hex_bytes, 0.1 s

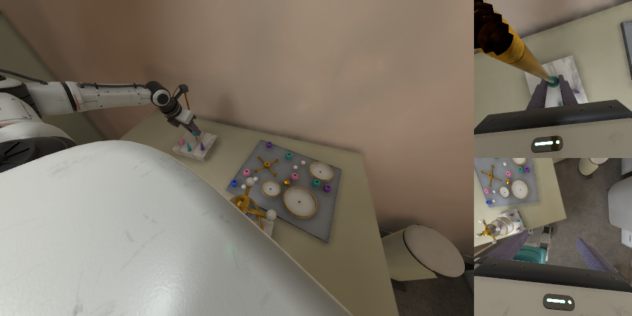R 309 91 -24, 0 100 0, 71 0 -70, 128. L -198 476 584, 21 90 38, 88 0 -48, 30. Base. Head 45 49. Camera 565, 0 75 66, 100 0 0

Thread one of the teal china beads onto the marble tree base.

8008008008008008000007C87F5868800800800D3A800800800800800
